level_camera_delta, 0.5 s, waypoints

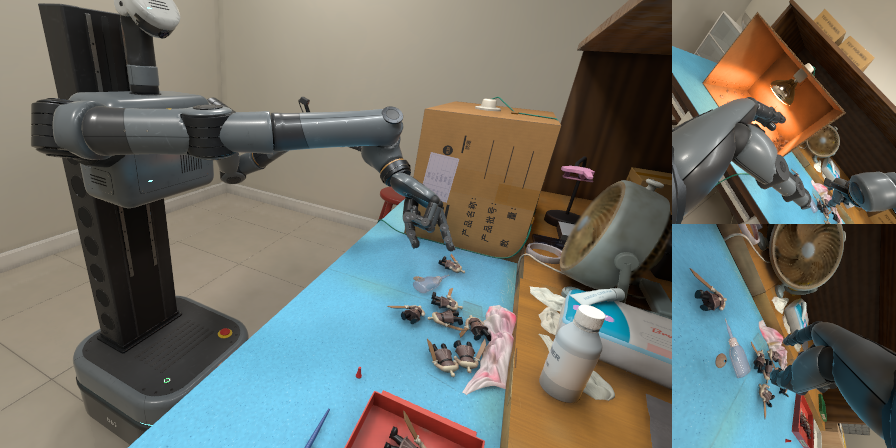R 189 310 658, -10 84 -53, 91 -14 -39, 17, tips 24 42 123, 29 110 122, 6 40 64, -13 37 59. L 61 191 1048, 39 9 -91, -92 -3 -40, 96, tips 17 13 122, 29 -106 124, 6 -107 125, -18 -107 121. Camera 414, 3 40 92, 100 -8 0

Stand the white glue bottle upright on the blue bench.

R500541500501500499499t500499500i501502500m500500500r500500500 L500541500
